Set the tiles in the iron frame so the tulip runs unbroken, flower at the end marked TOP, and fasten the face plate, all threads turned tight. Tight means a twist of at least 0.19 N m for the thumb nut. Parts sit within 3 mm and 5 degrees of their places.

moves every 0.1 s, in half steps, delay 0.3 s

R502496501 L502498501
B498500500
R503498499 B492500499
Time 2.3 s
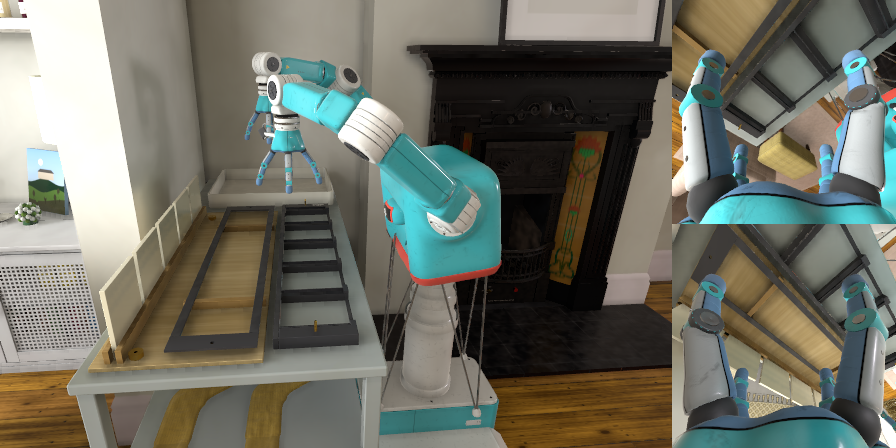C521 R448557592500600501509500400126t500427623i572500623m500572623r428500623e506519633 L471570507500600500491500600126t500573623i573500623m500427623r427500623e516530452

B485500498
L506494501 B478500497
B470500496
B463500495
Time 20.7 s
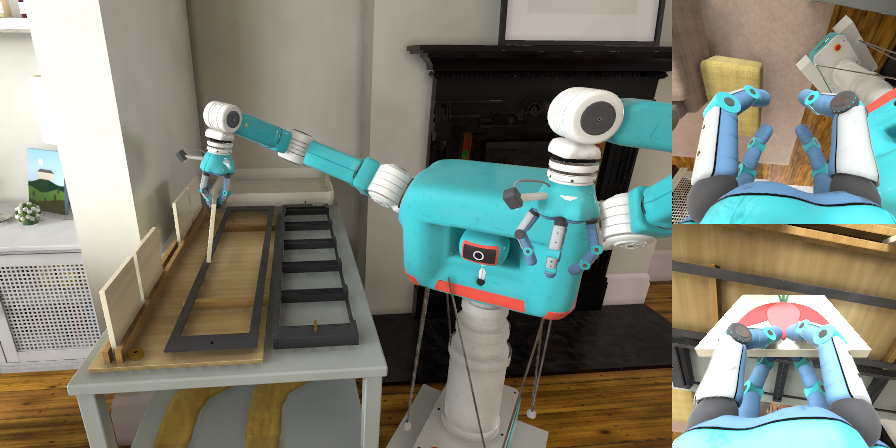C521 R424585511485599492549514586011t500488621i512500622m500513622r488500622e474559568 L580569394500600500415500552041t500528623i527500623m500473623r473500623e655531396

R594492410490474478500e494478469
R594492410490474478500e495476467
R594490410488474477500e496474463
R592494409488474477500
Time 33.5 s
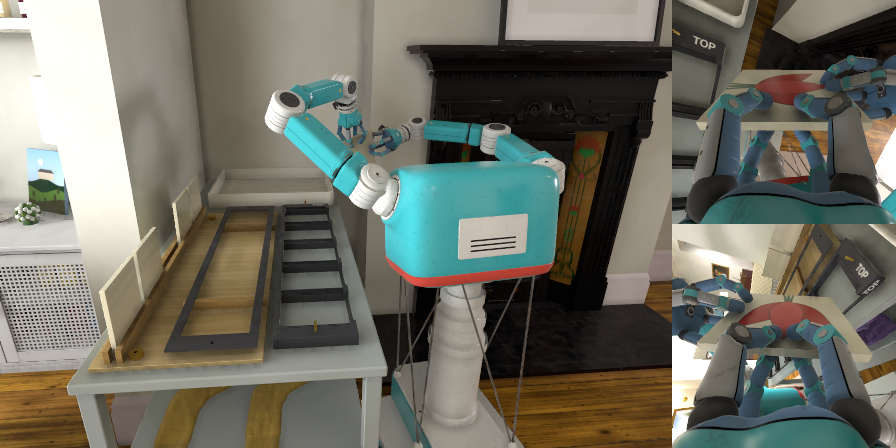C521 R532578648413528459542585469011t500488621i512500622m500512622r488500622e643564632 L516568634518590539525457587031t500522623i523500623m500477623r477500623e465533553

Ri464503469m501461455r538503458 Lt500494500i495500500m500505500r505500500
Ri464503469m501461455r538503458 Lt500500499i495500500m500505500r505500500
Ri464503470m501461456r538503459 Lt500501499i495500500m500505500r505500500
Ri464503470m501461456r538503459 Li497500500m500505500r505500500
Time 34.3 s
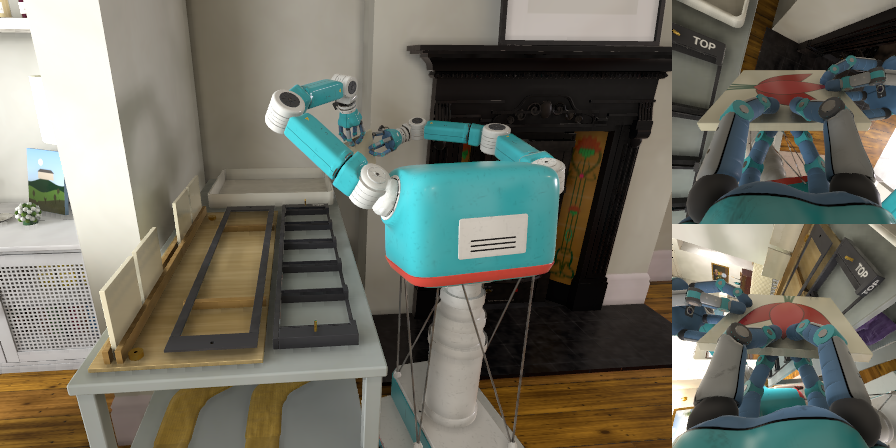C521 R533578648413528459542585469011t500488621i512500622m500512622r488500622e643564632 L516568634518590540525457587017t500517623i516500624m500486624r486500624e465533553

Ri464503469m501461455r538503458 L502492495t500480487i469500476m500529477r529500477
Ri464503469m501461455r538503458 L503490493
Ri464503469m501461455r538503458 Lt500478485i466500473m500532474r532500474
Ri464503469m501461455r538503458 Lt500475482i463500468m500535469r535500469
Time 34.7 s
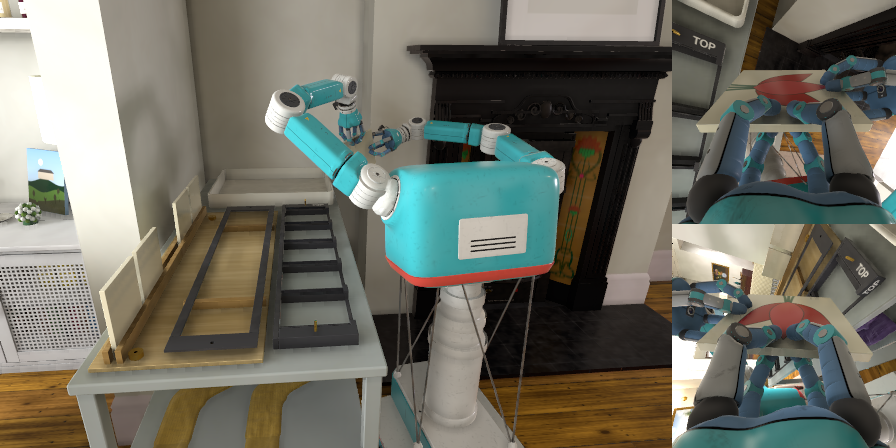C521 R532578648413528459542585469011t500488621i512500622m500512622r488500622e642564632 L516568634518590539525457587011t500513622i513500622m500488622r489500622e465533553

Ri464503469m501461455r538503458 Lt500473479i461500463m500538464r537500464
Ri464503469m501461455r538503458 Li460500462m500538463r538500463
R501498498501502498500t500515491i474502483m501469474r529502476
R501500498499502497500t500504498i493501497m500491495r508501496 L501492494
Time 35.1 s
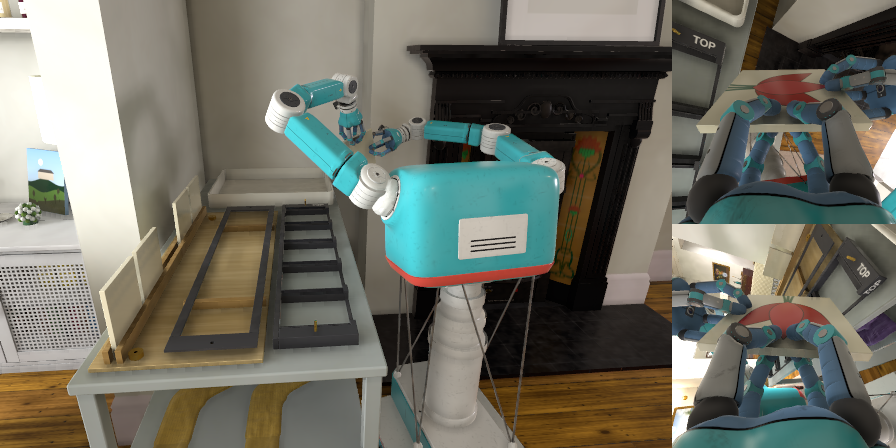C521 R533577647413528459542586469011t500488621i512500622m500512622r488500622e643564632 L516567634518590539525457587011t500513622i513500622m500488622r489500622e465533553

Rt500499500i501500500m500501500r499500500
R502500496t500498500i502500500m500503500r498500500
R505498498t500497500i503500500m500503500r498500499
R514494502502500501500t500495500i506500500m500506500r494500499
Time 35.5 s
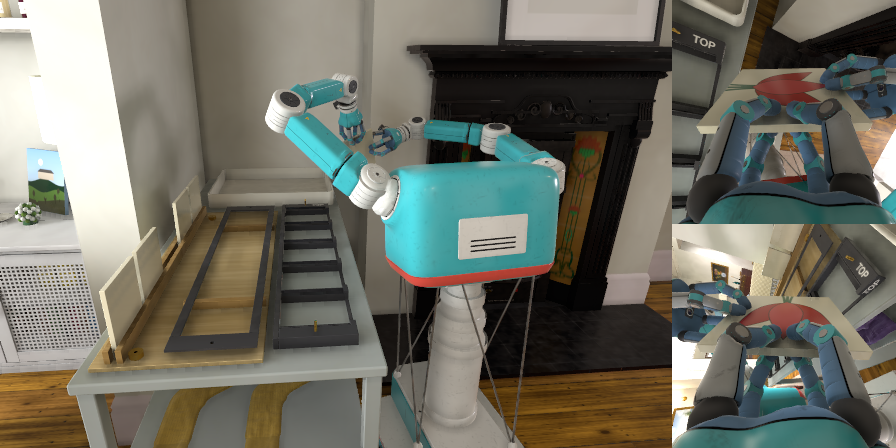C521 R533577648413528459542585469013t500487622i513500622m500513622r487500623e642564632 L516567634518590539525457587011t500513621i513500622m500488622r489500622e465533553

R525490507t500487501i514500501m500513500r487500500
R536486512t500490501
R544484515t500493501i508500501r492500501 L497494497499496502500
R547482516m500503500 L487488494495486507500
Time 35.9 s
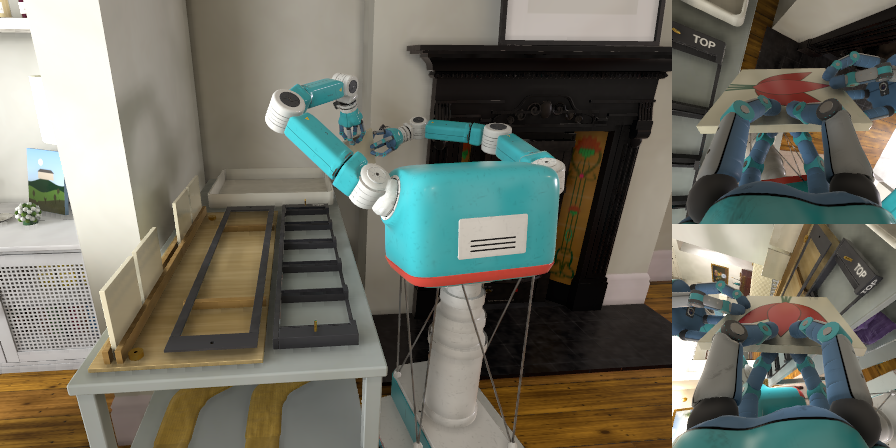C521 R534577649413528460542585469023t500482622i518500622m500518623r482500622e643564632 L516567634518590539525457587011t500513621i513500622m500488622r489500622e465533553

R544482515r499500500 L475484493491474511500
R535484511 L459482489488458519500
R524488506 L449488486485448524500e534472517
R514494502 L444502484485442529500e535474520
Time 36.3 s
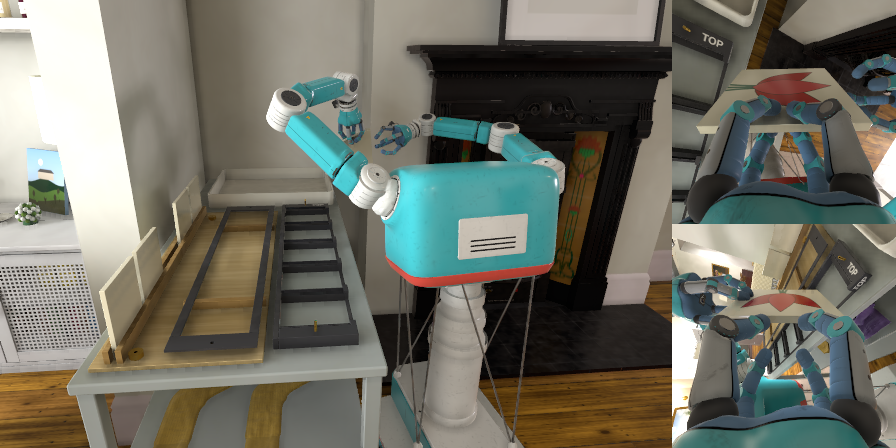C521 R544574653413528460542585469041t500473623i527500623m500528623r472500623e650563633 L514566634512592537520461590011t500513621i513500622m500488622r489500622e466532553

L441518481490438533500i461499462r537499463e532484523
R500498496 L442540479494436534500i460499462r537499463e527492527
L446558479497438536500i460499461r537499463e525498533
L451576477501442538500i460499461r537499463e524506541
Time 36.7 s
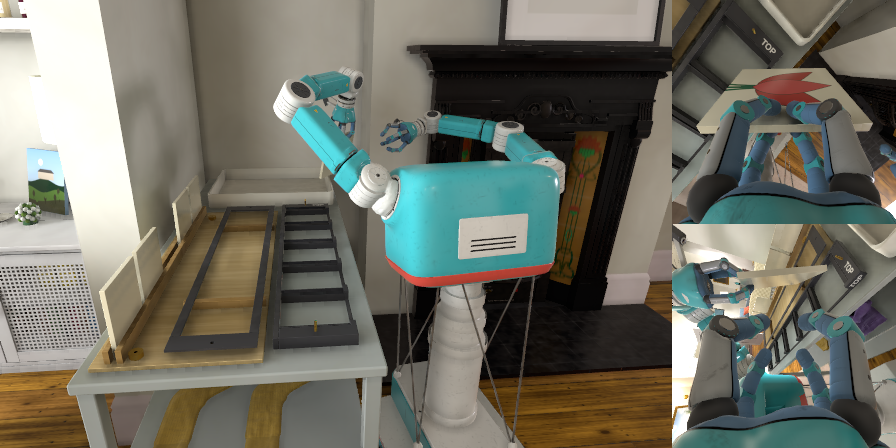C521 R548573655413528460542585469042t500473623i527500623m500528623r472500623e654562633 L502567631482595526489472595011t500513621i513500622m500488622r489500622e472526554

L456590476503444538500i460499461r537499463e523514552
L461594479505450537500i460499461r537498463e526520560
L469588480508460532500i460498461r537498463e527526562
L481572483507470525500i460498461r537498463e524526554
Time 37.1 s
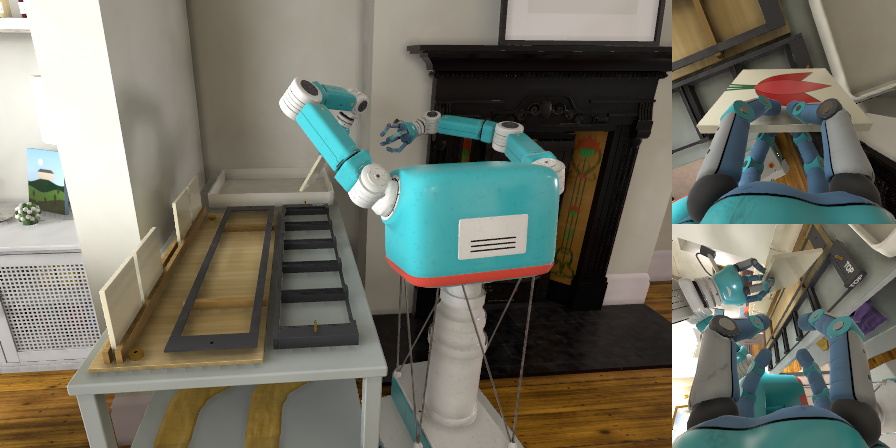C521 R548573655413528460542585469042t500473623i527500623m500528623r472500623e654563633 L489582626449585508456466583011t500513621i513500622m500488622r489500622e476525559

L488548488505480518500i460498461r537498463
L494520493i460498462m500538464r537498464
L500502496501498503500i460498461r537498464
Li460498461r537498464
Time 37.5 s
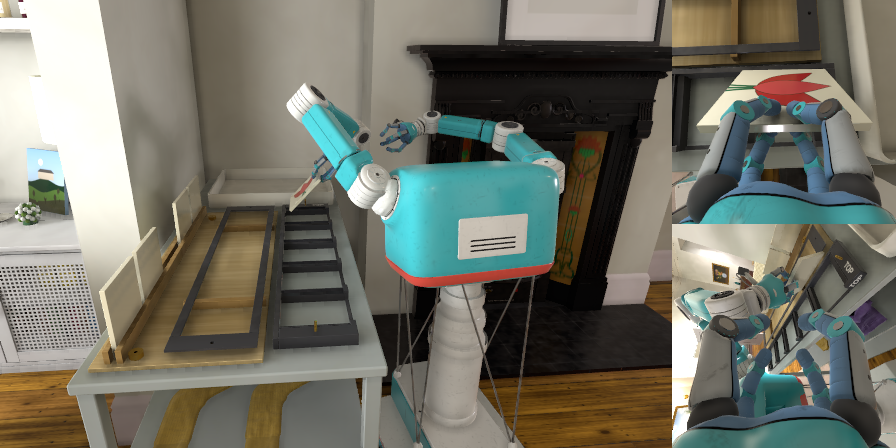C521 R548573655413528460542585469042t500473623i527500623m500528623r472500623e654563633 L483600622431572495444452567011t500513621i513500622m500488622r489500622e480529569

Li460498461r537498464
L502494496499500502500i460498461r537498464
Li460498461r537498464
R503496493 Li460498461r537498464
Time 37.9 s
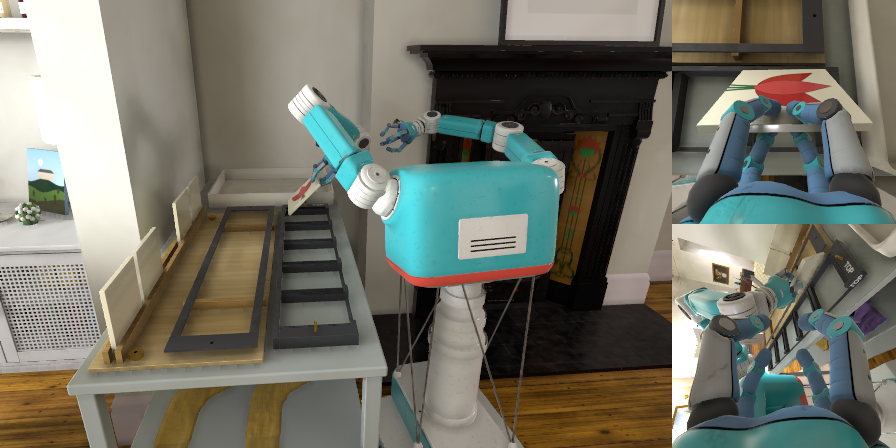C521 R548573655413528460542585469042t500473623i527500623m500528623r472500623e654563633 L482602622430571494443450566011t500513621i513500622m500488622r489500622e481530571

R504494491 L501494498i460498461r537498464
Li460498461r537498464
R502494495 Li460498461r537498464
Li460498461r537498464
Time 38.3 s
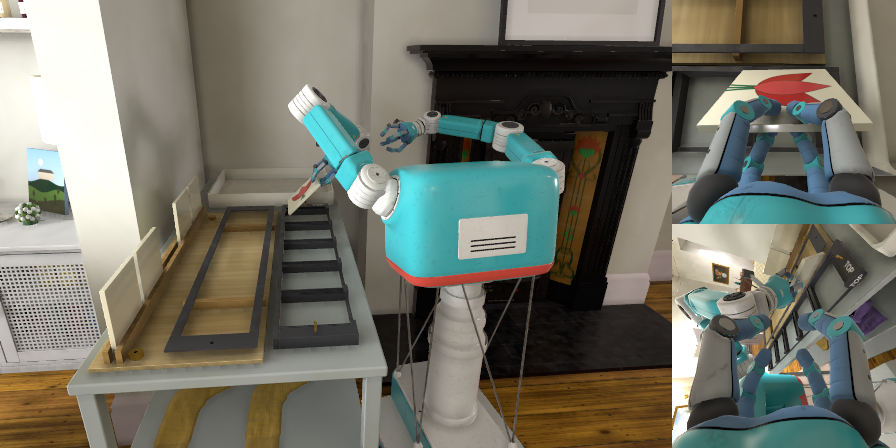C521 R548573654413528460542585469042t500473623i527500623m500528623r472500623e654563633 L482602622430571493443450566011t500513621i513500622m500488622r489500622e481530571

Li460498461r537498464
L502496496i460498461r537498464
L497506497i460498461r537498464
L493518497498504499500i460498461r537498464
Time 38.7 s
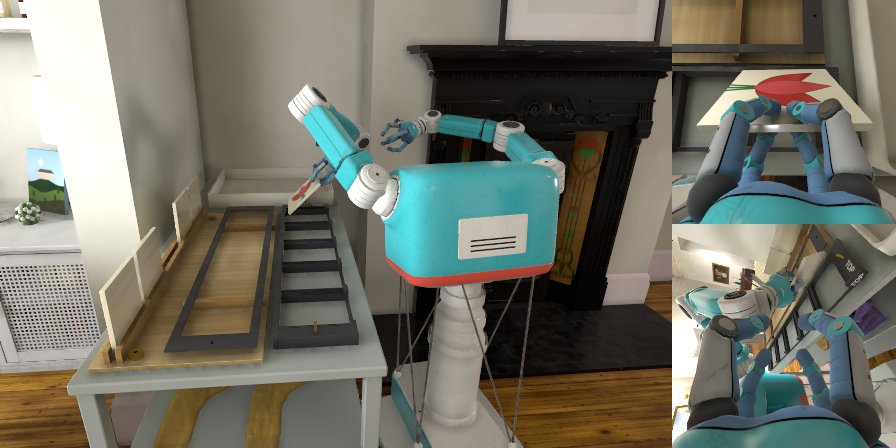C521 R548572654413528460542585469042t500473623i527500623m500528623r472500623e654562632 L482601622430571493443450566011t500513621i513500622m500488622r489500622e481530571

L491520496i460498461r537497464
L491514496i460498461r537497464
L495510496i460498461r537497464
L497512497t500477483i464498468m500534470r534498471
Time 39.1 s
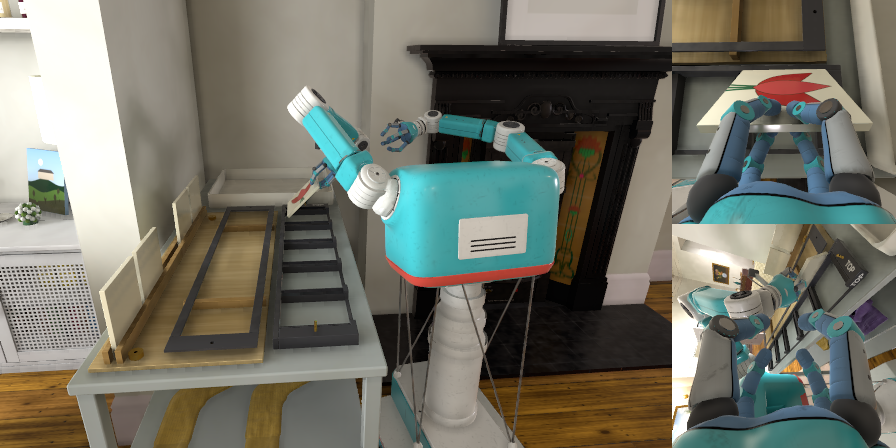C521 R548572654413528460542585469042t500473623i527500623m500528623r472500623e654562632 L481605622430571494444451567011t500513621i513500622m500488622r489500622e480532571

L497510497t500489494i482499489m500517490r517499490
L499506497t500501500i501500500m500499500r499500500
L503502497t500502500i502500500m500498500r498500500
L505504498t500503500i503500500m500497500r497500500
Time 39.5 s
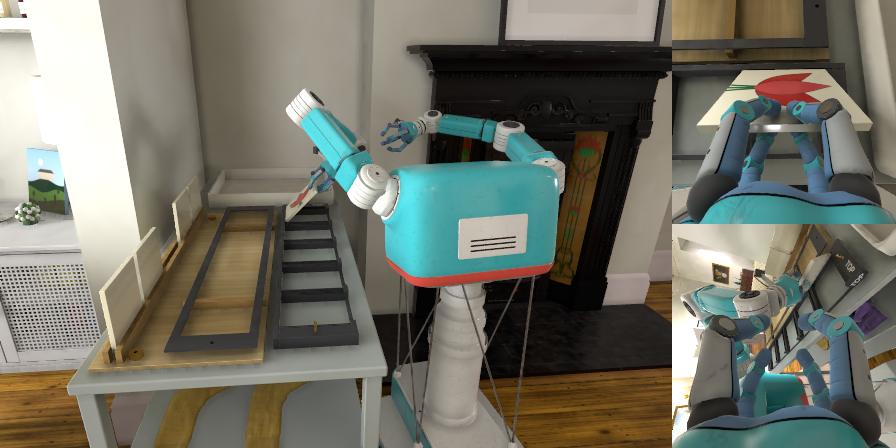C521 R548572654413528460542585469042t500473623i527500623m500528623r472500623e654562632 L480608622430572494444451567011t500513621i513500622m500488622r489500622e479533572

L510510498500498500500t500503500i504500500m500497500r497500500
L514514497501496503500t500512500i512500500m500487500r487500500
L518522499t500518501i518500500m500478500r478500500
L518532499t500514501i514500500m500477499r477500499
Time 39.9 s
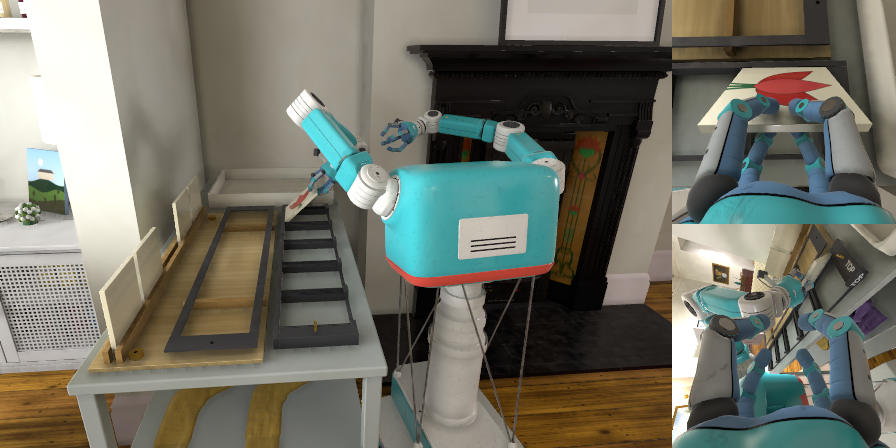C521 R548572654413528460542585469042t500473623i527500623m500528623r472500623e654562632 L480610622430571494444451567017t500516622i516500623m500485623r485500623e479534573

L516540498m500482498r481500498
L515544500m500489498
L512546499m500494499r494500499
L505546498m500499500r499500500
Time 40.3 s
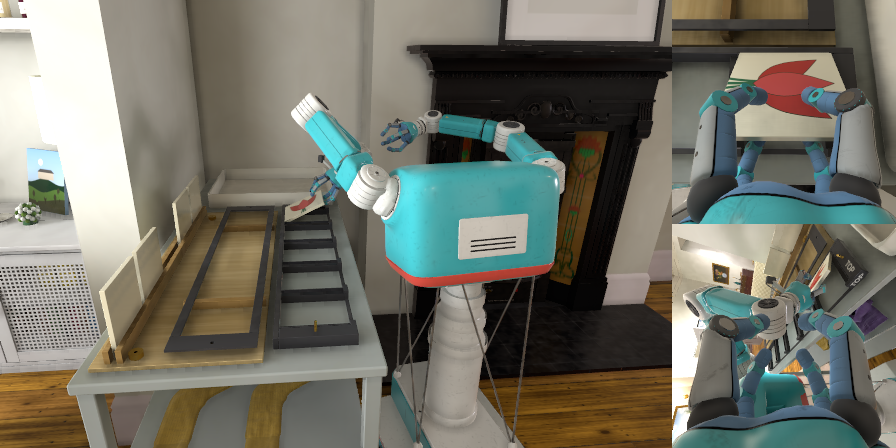C521 R548572654413528460542585469042t500473623i527500623m500528623r472500623e654562632 L484617622429570493444450566055t500533623i531500623m500464623r464500623e482537577

L499536497m500502501r502500501e512524523
L497522497m500504501r504500501e508520517
L497514497m500506501r506500501e503518512
L495514496m500507501r507500501
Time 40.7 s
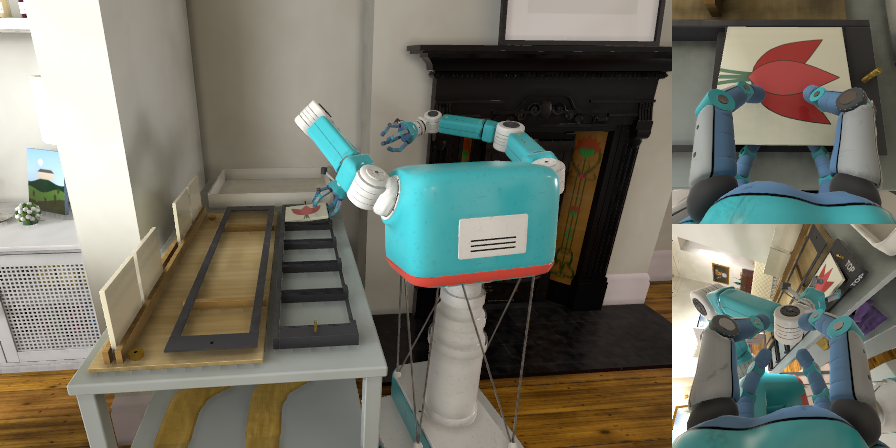C521 R548572654413528460542585469042t500473623i527500623m500528623r472500623e654562632 L486628622429570493444450566063t500534623i533500623m500457622r457500621e484543583

L497512497m500508501r508500501
L501508498m500506500
L507502499
L514498497
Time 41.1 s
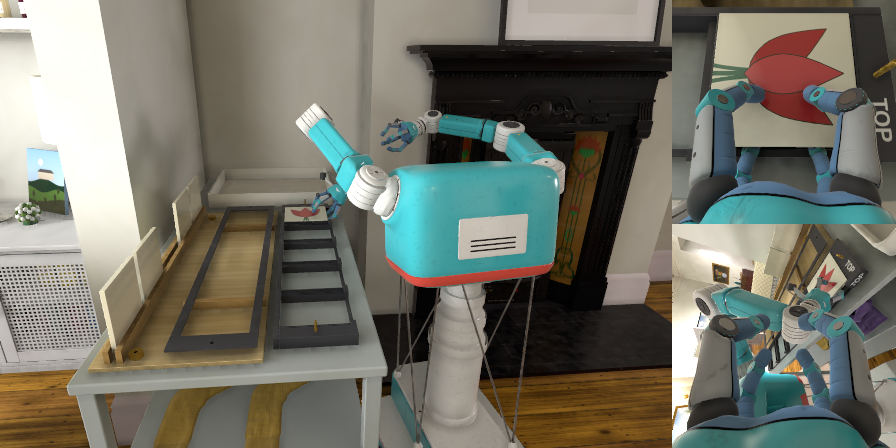C521 R548572654413528460542585469042t500473623i527500623m500528623r472500623e654562632 L485632622429570493444450566058t500534623i533500623m500462623r462500623e485545585

L522492499
L527486499
L529478499
L528472501t500498500i498500500m500502500r503500500
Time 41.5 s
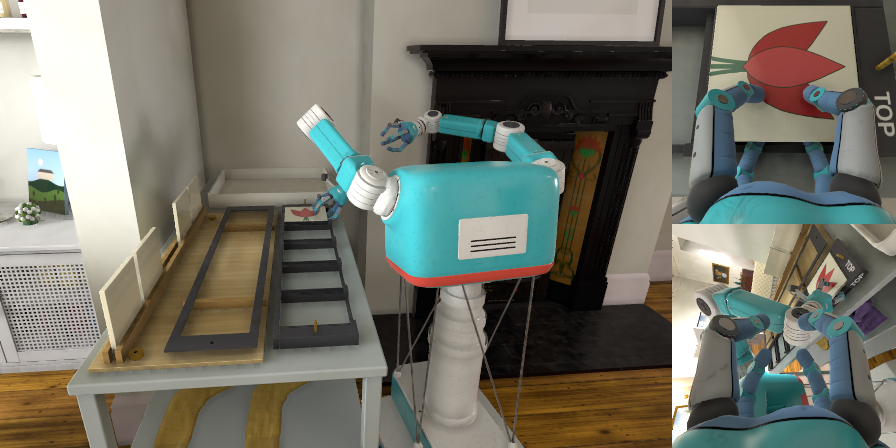C521 R548572654413528460542585469042t500473623i527500623m500528623r472500623e654562632 L487632622429570493444450566053t500534623i533500623m500467623r467500623e485546586

L522462501501500494500t500495500i496500500m500504500r505500500
L514448497501500487500i496500500r505500500
L503430497503500484500t500499500i498500500m500502500r503500499
L493420497502500481500t500490496i485500495m500515495r516500494
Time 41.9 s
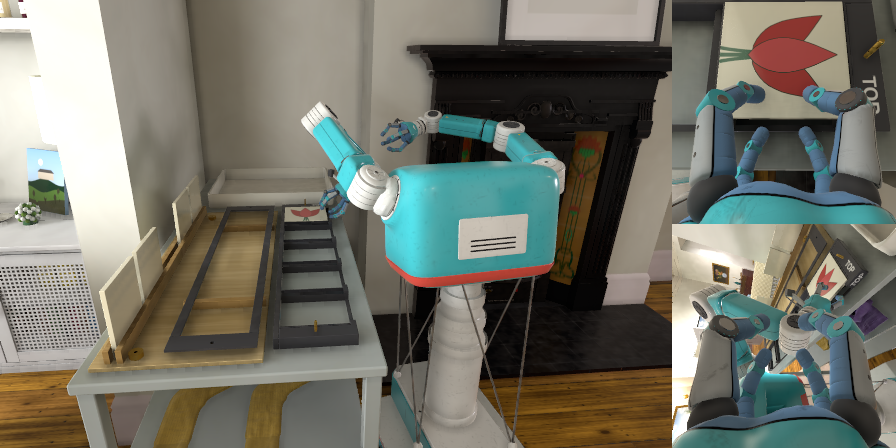C521 R548572654413528460542585469042t500473623i527500623m500528623r472500623e654562632 L493628623430571493444450566051t500533623i532500623m500468623r468500623e489544586

L485420495501500478500t500498500i498500500m500502500r503500500
L478426495503500479500t500491497i488500496m500512496r513500496
L478444495503498484500t500504502i505500502m500495502r493500502e476486465
L485462495500500489500i505500502m500495502r493500502
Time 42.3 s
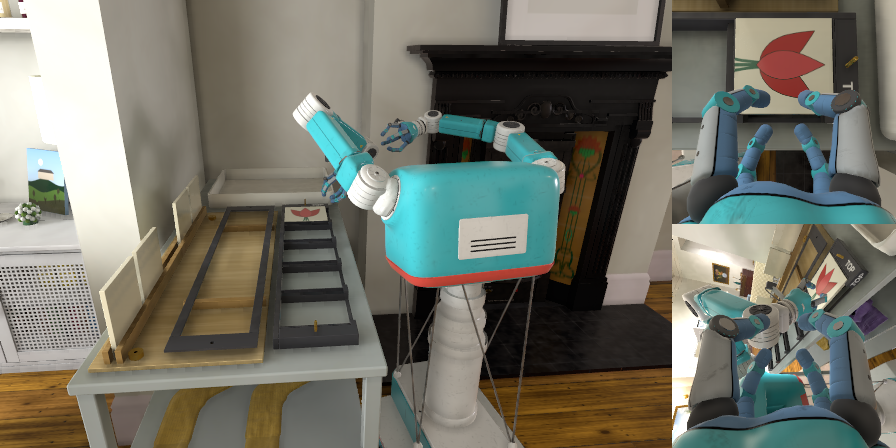C521 R548572654413528460542585469042t500473623i527500623m500528623r472500623e654562632 L493613623440579494438457565035t500525621i524500621m500476621r478500621e483537578

L492480499500500496500t500505502
hold
hold
hold
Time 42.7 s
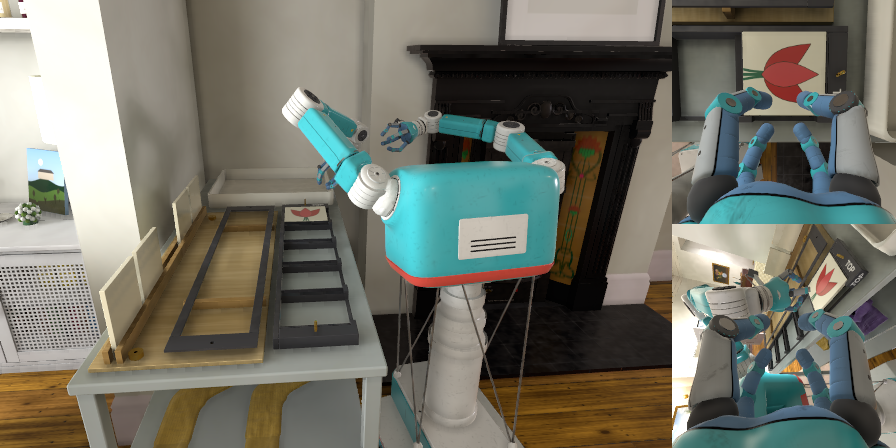C521 R548572654413528460542585469042t500473623i527500623m500528623r472500623e654562633 L490603623449586495433464565039t500527623i526500622m500474622r475500622e476532568

L478494486501500498500
L452492475500500496500
L424488460501500494500
L405486452501500494500
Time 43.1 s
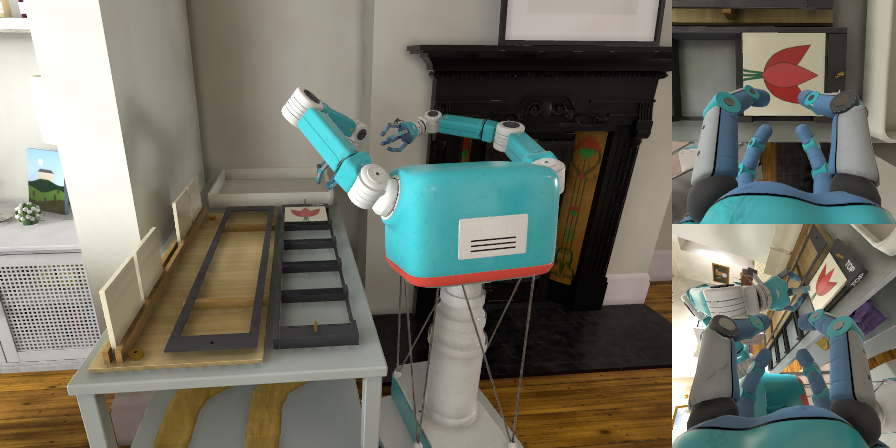C521 R548572654413528460542585469042t500473623i527500623m500528623r472500623e654562632 L489603623449586495433464565041t500528623i527500623m500473623r473500623e476532568

L391484444501500492500
L386484441502500490500
L384486441502500490500e453536414
L385484443500500491500
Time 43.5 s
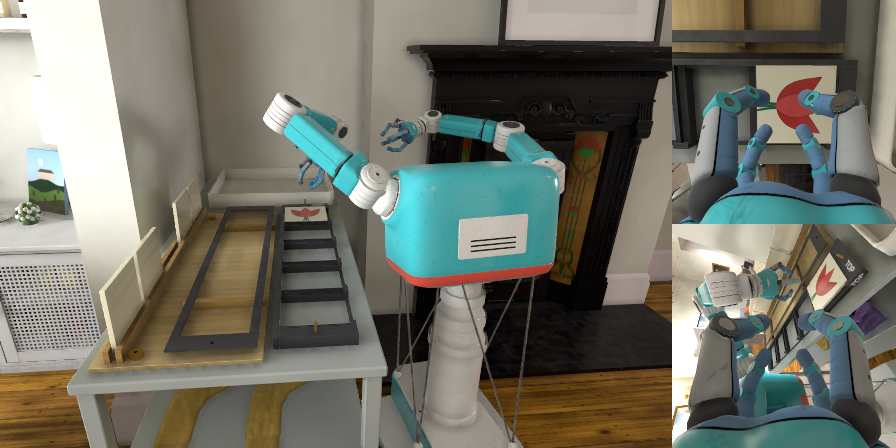C521 R548572654413528460542585469042t500473623i527500623m500528623r472500623e654562632 L471601614453588495431467565041t500528623i527500623m500473623r473500623e465535555

L385482443500500491500
L384484441501500492500
L384484441501500492500
L385484443501500492500
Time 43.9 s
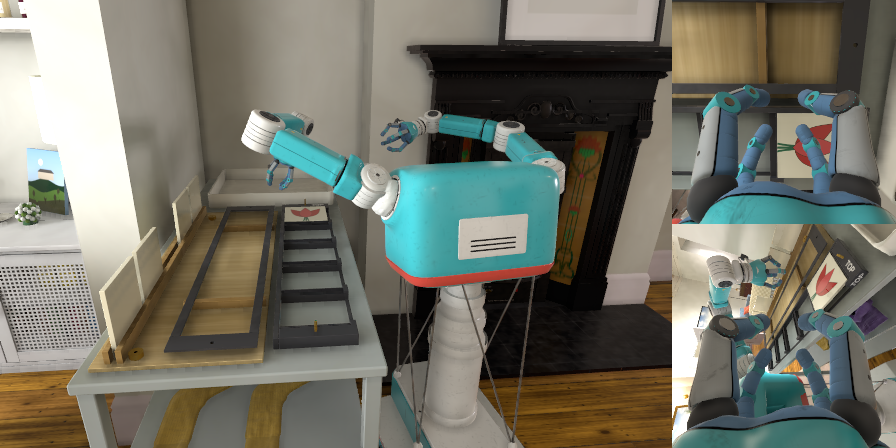C521 R548572654413528460542585469042t500473623i527500623m500528623r472500623e654562633 L446598602460592496429472564041t500528623i527500623m500473623r473500623e453544533

L385484443501500492500
L386484441501502492500
L386484441501502492500
L387484444501500492500
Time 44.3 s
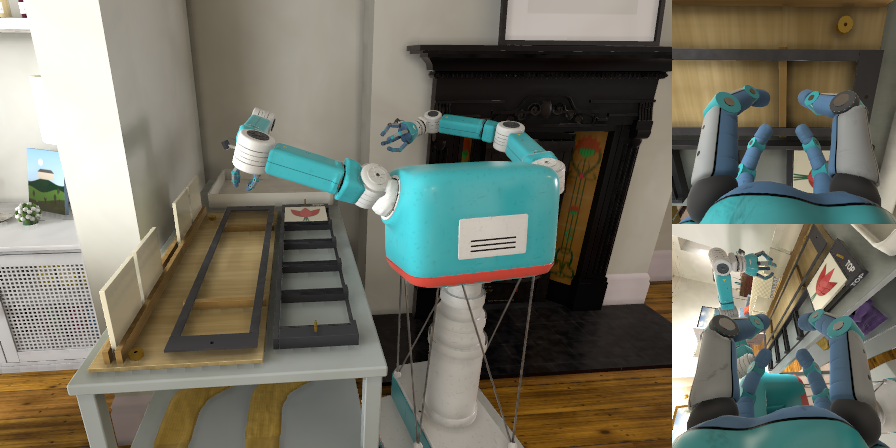C521 R548572654413528460542585469042t500473623i527500623m500528623r472500623e654562633 L421595589467594497427476564041t500528623i527500623m500473623r473500623e449554518

L391484446499500493500
L398484449501500494500
L420486458502500496500
L442490468501500498500
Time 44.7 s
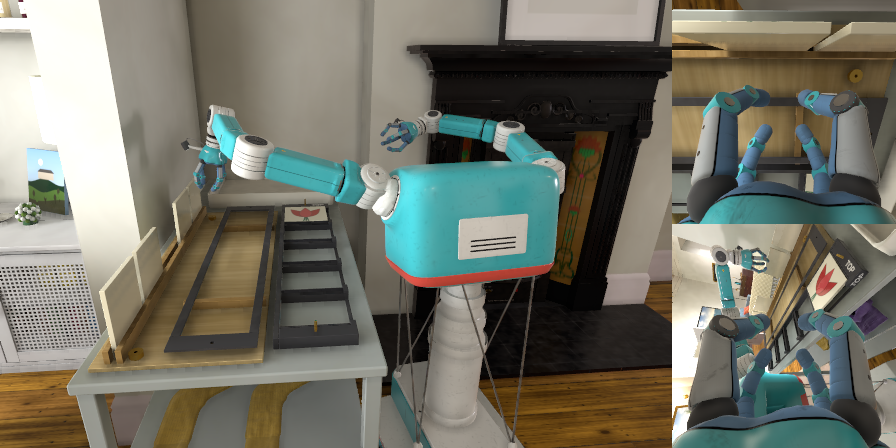C521 R548572654413528460542585469042t500473623i527500623m500528623r472500623e654562632 L396592577474596498425481564041t500528623i527500623m500473623r473500623e448557515

L470492483
L492496494500500500500
hold
hold
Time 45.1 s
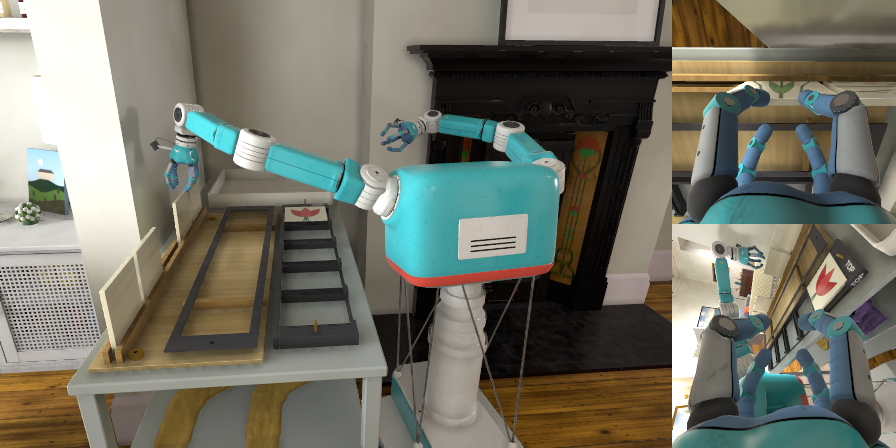C521 R548572654413528460542585469042t500473623i527500623m500528623r472500623e654562632 L380590569477597498425484564041t500528623i527500623m500473623r473500623e448554523

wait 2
L502504495
L503514493
L503524493499500502500
L503530493
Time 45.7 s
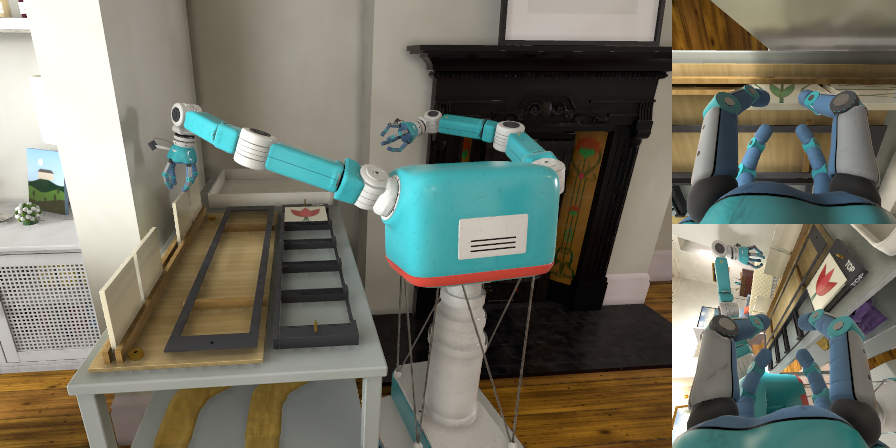C521 R548572654413528460542585469042t500473623i527500623m500528623r472500623e654562632 L380590569477597498425484564041t500528623i527500623m500473623r473500623e448553525

L501532494
L502528496t500496500i496500500m500504500r504500500
L502522496t500495500i495500500r505500500
L502516495t500495500m500504500r505500500
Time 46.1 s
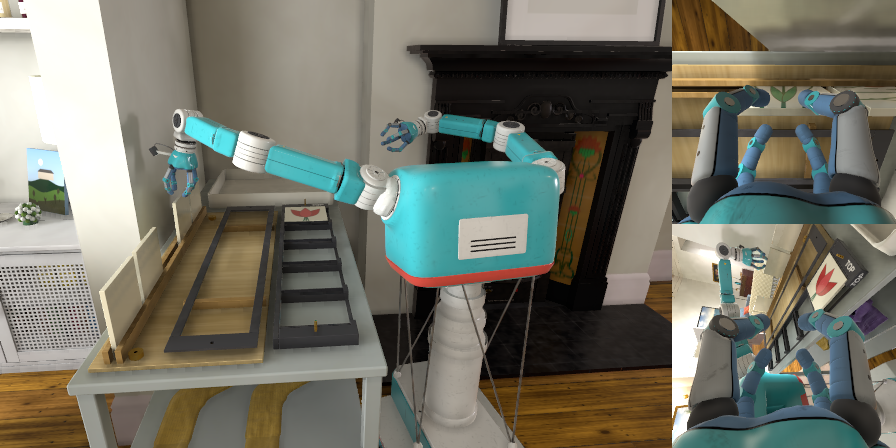C521 R548572654413528460542585469042t500473623i527500623m500528623r472500623e654562632 L380596568476597497425483564041t500528623i527500623m500473623r473500623e448555522

Lt500495500i495500500m500505500r505500500
L503500497t500495500i495500500r505500500
Lt500495500i495500500m500505500r505500500
Lt500495500i495500500m500505500r505500500
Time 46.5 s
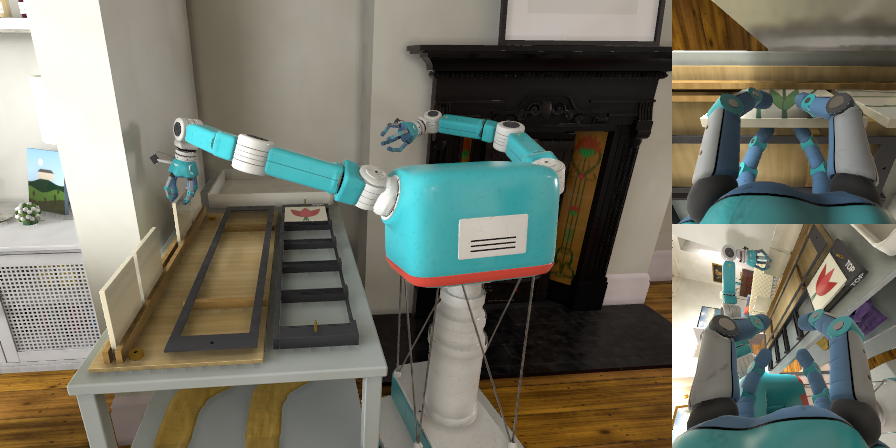C521 R548572654413528460542585469042t500473623i527500623m500528623r472500623e654562632 L379601568476597497425483564033t500523623i523500623m500476623r477500623e447557521

Lt500495500i495500500m500505500r505500500
Lt500495500i495500500m500505500r505500500
Lt500495500i495500500m500505500
Lt500500499i494500500m500501500r500500499
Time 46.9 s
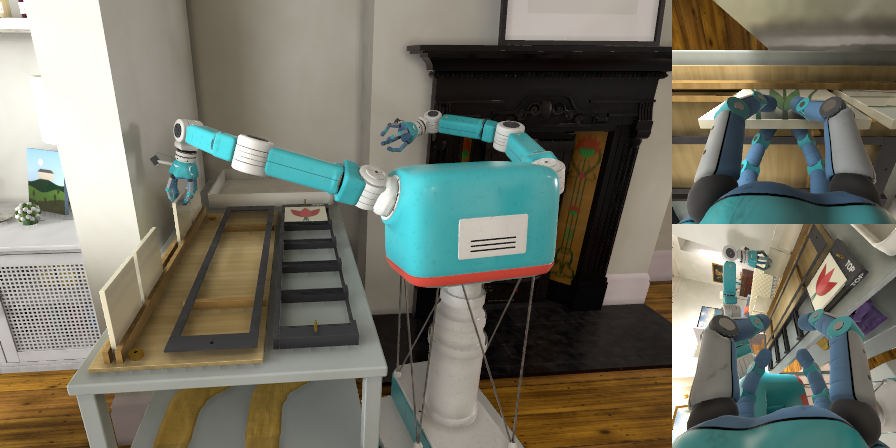C521 R548572654413528460542585469042t500473623i527500623m500528623r472500623e654562632 L379602568476597497425483564022t500517623i518500623m500481623r482500623e447557520

Lt500493496i490500495m500511495r512500494
Lt500480487i474500481m500527481r529500481
Lt500471478i463500465m500539465r540500465
Lt500470476i461500462m500540461r542500461
Li462500463
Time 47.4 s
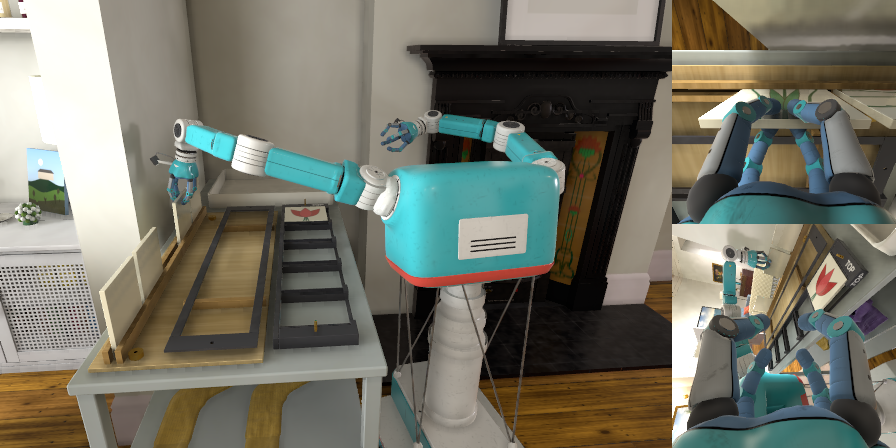C521 R548572654413528460542585469042t500473623i527500623m500528623r472500623e654562632 L379602568477597497425484564015t500513623i513500624m500485623r485500623e447557520

L499488497r542500460
L499478497t500472477m500541461r541500461
L499466497
L499456497
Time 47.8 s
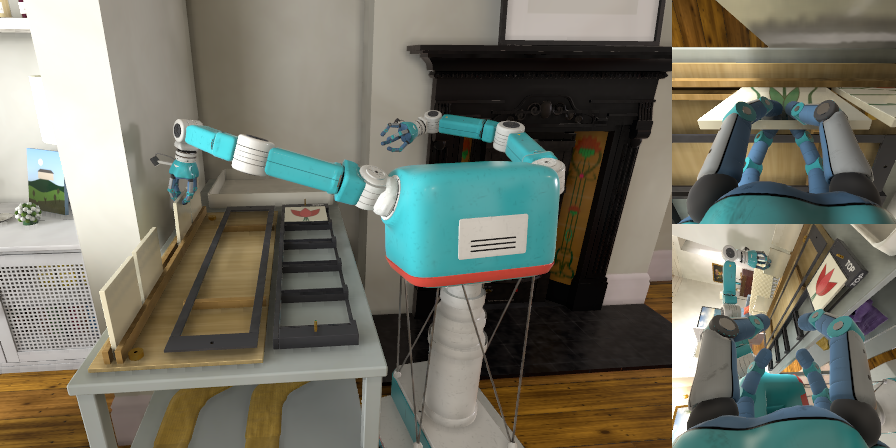C521 R548572654413528460542585469042t500473623i527500623m500528623r472500623e654562632 L380602568478598498425485564013t500511622i511500622m500485623r485500623e447557521

L501452498
L505452498
L518456499
L539462502t500475480i464500464m499540461
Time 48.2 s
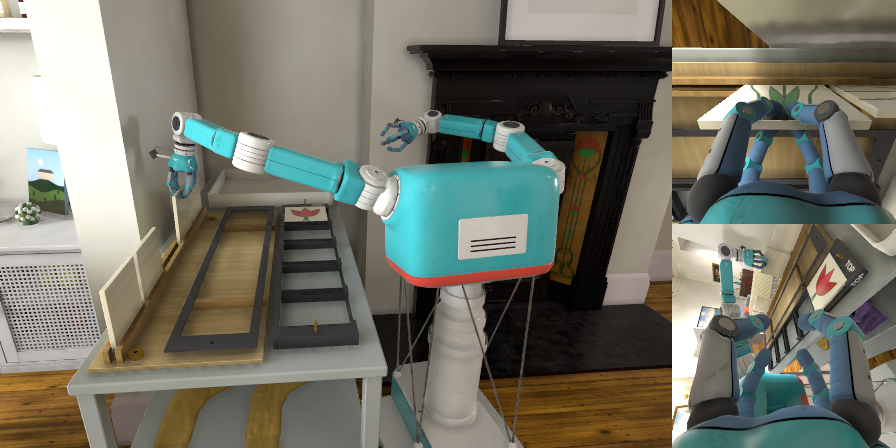C521 R548572654413528460542585469042t500473623i527500623m500528623r472500623e654562632 L380595568479598498424485564013t500511622i511500622m500485623r485500623e448555522

L563468506499502502500
L582474512501506498500
L594474524503514493500
L601472538506524487500
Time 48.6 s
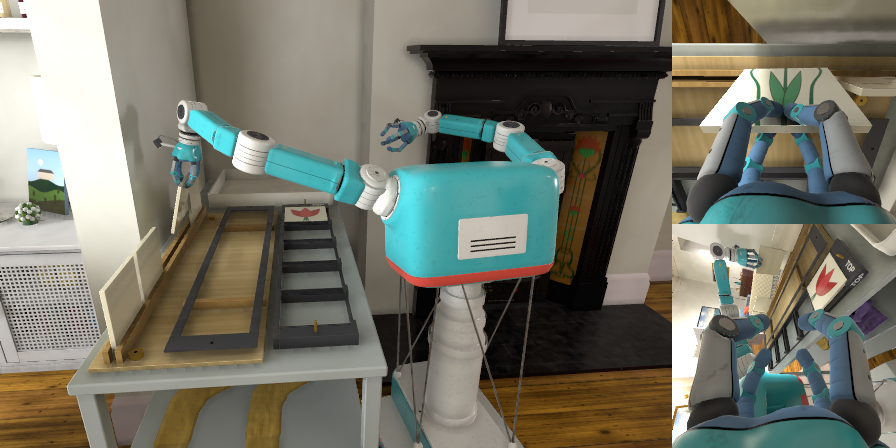C521 R548572654413528460542585469042t500473623i527500623m500528623r472500623e654562632 L385588569477597497425484564010t500510621i511500622m500486623r487500623e448555520

L602470556508536482500
L602468566510546478500
L601466573514550478500t499475481i464499465m499540461r540499462
L601466573516552479500i464499465m499540461r540499462
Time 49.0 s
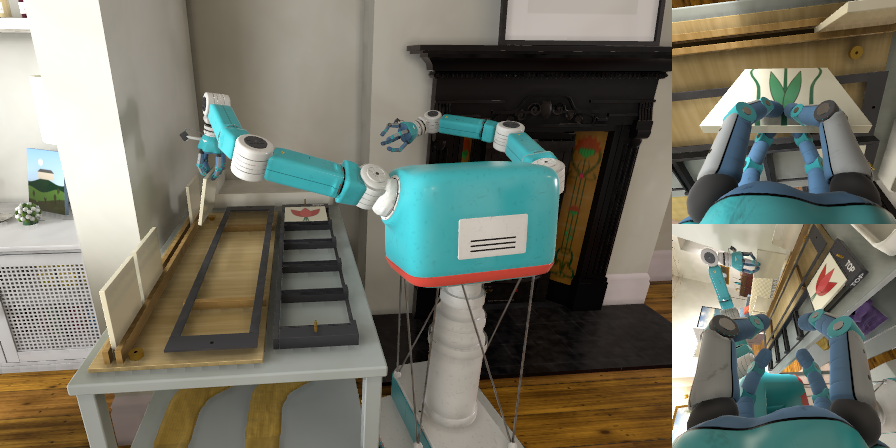C521 R548572654413528460542585469042t500473623i527500623m500528623r472500623e654562632 L405583576483599503433486573010t500510621i511500622m500486623r487500623e448557513

L601466573520552480500i464499465m499540461r540499462e508468541
R502496496500502500500 L601466573521550481500t499475481i464499464m499540460r540499461e511468540
R497484492504508495500 L599464572525548483500t499475481i464499464m499540460r540499461e511470544
R490470487510514491500 L599466572527548483500t499475481i464499464m499540460r540499461
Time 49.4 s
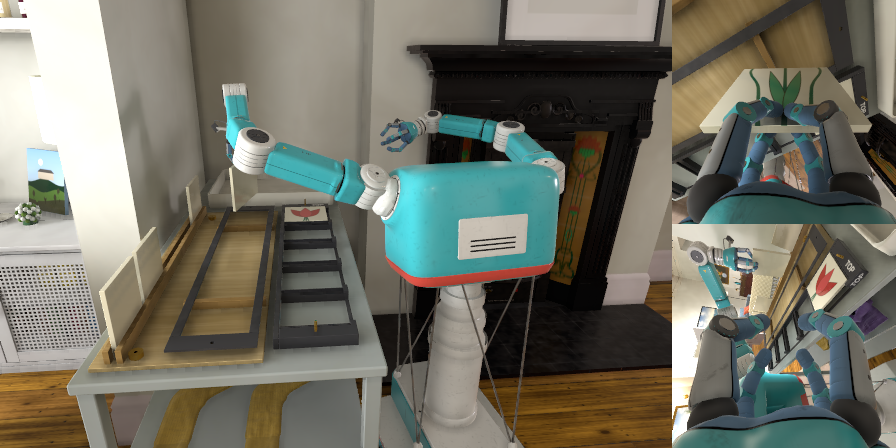C521 R548572654413528460542585469042t500473623i527500623m500528623r472500623e654562632 L428577593502599515463487592010t500510621i511500622m500486623r487500623e449553518

R481452479517522486500 L599464572531548485500t499475481i464499464m498540460r540499461
R476440476522530479500 L599466572532548488500t499475481i464499464m498540460r540499461
R472432475526534476500 L599468572535546489500t499475481i464499464m498540460r540499461
R470432474527534477500e465388436 L599468574537544490500i464498465m498540460r540499461
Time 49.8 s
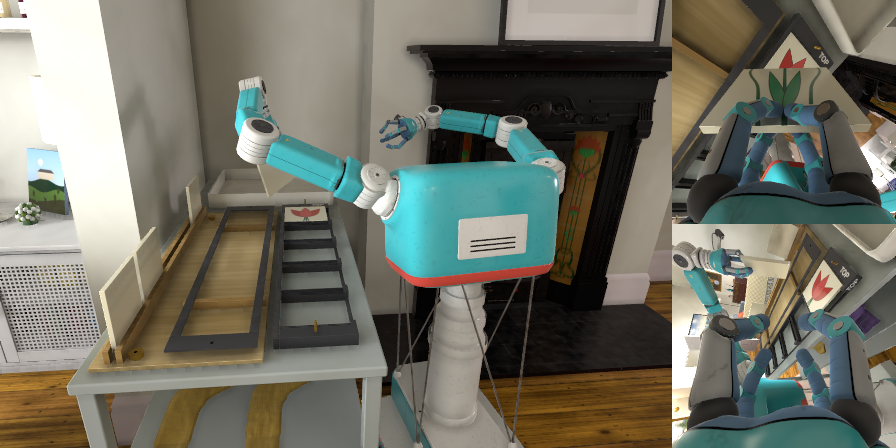C521 R546568653412534468544585470042t500473623i527500623m500528623r472500623e656558631 L450571610522593528495472596010t500510621i511500622m500486623r487500623e450548525

R467438475525534478500 L599466574539542491500i464498465m498540460r540498461
R463446479522532479500 L599466574541540492500t499475481i464498464m498540459r540498460
R459468489518524484500 L595470572541538492500t499475481i464498464m498540459r540498460e520490563
R457490494513516490500 L589470567540534493500t499475481i464498464m498540459r540498460e521492562
